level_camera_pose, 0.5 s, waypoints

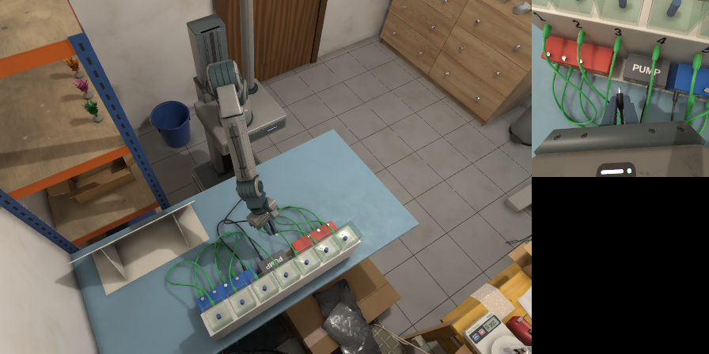R 40 1128 484, 34 90 -27, -65 1 -76, 11. Base. Camera 1266, 2 84 53, 100 -2 0
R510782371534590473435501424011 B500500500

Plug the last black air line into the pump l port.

R509802366520592466414500448000
